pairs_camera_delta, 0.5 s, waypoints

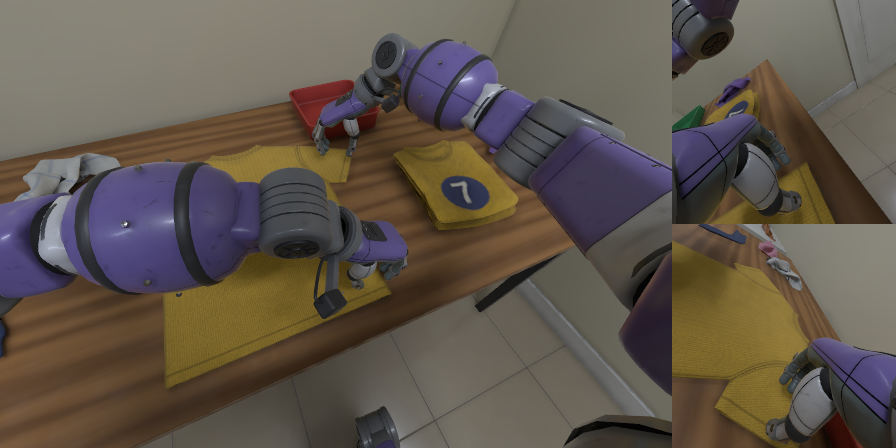R 2 -175 619, 0 60 80, -99 -13 9, 44, tips 15 18 124, 21 80 126, 4 75 125, -12 76 122. L 61 86 422, 0 60 80, -91 32 -24, 35, tips 15 -22 125, 21 -72 126, 4 -72 125, -12 -73 122. Base. Head -23 53. Camera 435, 0 -60 -80

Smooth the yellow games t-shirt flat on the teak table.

R: position x=-1 y=+3 z=+5 grip=-2 thumb thumb_x=+0 thumb_y=+0 thumb_z=+0 index index_x=+0 index_y=-4 index_z=+0 middle middle_x=+0 middle_y=+0 middle_z=+0 ring ring_x=+0 ring_y=+0 ring_z=+0 | L: position x=+0 y=+4 z=+6 rotation rx=+0.0 ry=+0.8 rz=+1.1 grip=-1 thumb thumb_x=+0 thumb_y=+0 thumb_z=+0 index index_x=+0 index_y=+0 index_z=-1 middle middle_x=+0 middle_y=+1 middle_z=+0 ring ring_x=+0 ring_y=+0 ring_z=+0 | head pan=-0.1 tilt=-0.1
